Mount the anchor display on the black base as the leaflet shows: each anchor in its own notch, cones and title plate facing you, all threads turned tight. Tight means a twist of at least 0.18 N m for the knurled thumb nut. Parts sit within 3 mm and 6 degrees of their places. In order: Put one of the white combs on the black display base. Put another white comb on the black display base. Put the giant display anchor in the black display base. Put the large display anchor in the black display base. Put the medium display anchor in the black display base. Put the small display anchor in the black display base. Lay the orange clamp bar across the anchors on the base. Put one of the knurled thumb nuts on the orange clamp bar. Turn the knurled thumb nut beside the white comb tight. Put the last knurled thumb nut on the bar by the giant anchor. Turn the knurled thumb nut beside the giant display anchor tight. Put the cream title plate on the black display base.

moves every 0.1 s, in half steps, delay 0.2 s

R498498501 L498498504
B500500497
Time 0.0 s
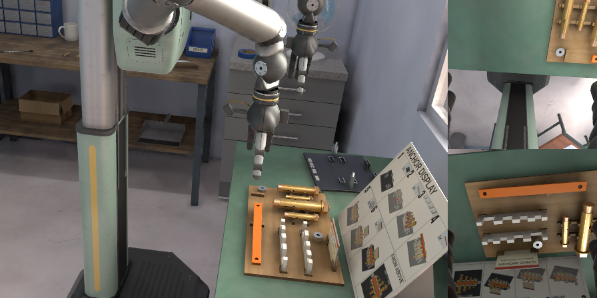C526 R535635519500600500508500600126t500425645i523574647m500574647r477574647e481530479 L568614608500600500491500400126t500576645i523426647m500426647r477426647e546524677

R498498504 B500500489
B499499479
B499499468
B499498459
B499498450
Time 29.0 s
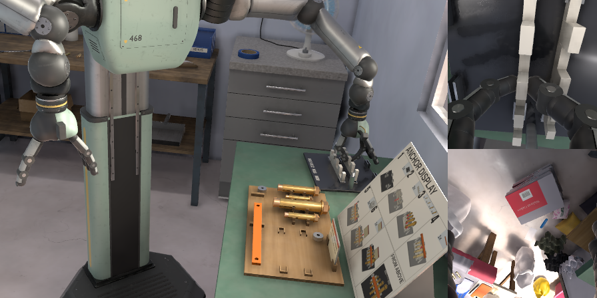C526 R423635484500600500582500558126t500425645i523574647m500574647r477574647e358530500 L624683626503600499400503496004t500512644i523413642m500490646r477416643e578571672

L497498499
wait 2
L497498502
L497500502
L497502502
L497504499
L498506501
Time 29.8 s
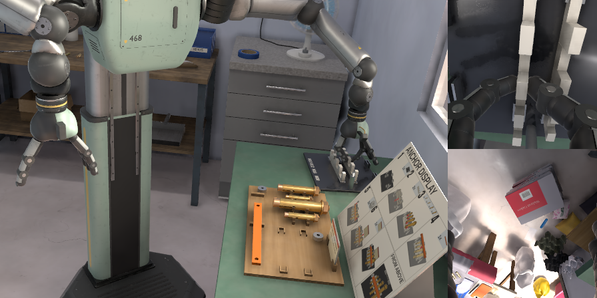C526 R423635484500600500582500558126t500425645i523574647m500574647r477574647e358530500 L624684626503600499400503496004t500512644i523413642m500490646r477416643e578571672

L498508501
L498498501
hold
hold
hold
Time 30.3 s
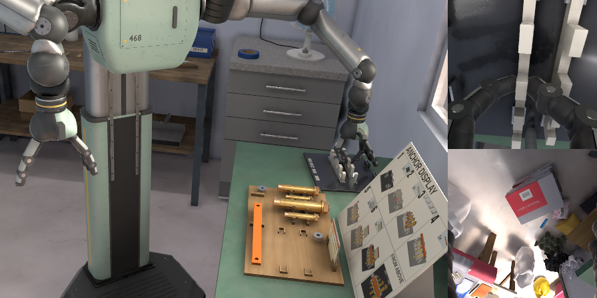C526 R423635484500600500582500558126t500425645i523574647m500574647r477574647e359530500 L624685626503600499400503496004t500511644i523413642m500490646r477416643e578571671

hold
hold
L498498501501502495500
L497496499501502490500
hold
hold
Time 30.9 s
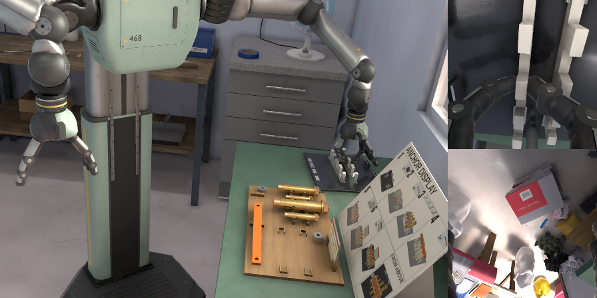C526 R423635484500600500582500558126t500425645i523574647m500574647r477574647e359530500 L624685626507600499400507497004t500511644i523413642m500490646r477416643e578571672

L498498501499500498500
hold
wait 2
L498500501
L499502503
L499506503497500499500
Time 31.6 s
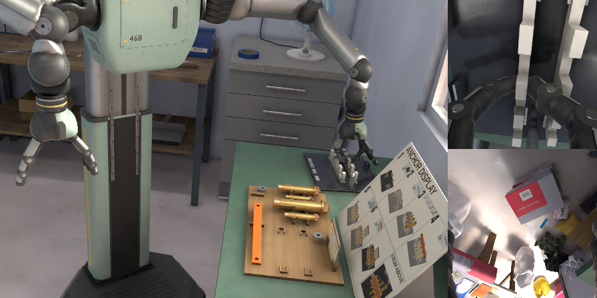C526 R423635484500600500582500558126t500425645i523574647m500574647r477574647e358530500 L624685626508600499400508497004t500511644i523413642m500490646r477416643e577571673

L497508502496500500500
L498506504496500500500
L498498501500500500500
hold
hold
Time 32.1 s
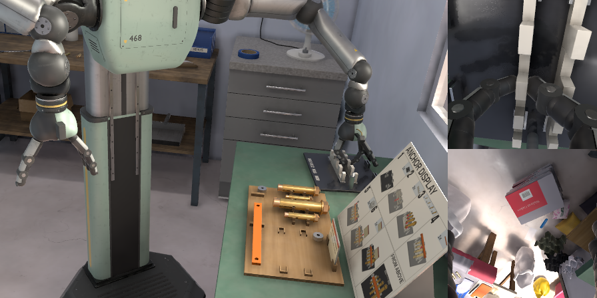C526 R423635484500600500582500558126t500425645i523574647m500574647r477574647e358530500 L624686626508600496400508497004t500511644i523413642m500490646r477416643e577571673

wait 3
Lt500489495m500518491
Lt500495498m500508497r500498499
Lt500501500m500500501r500499500
Lm500499500
L498498501t500501500
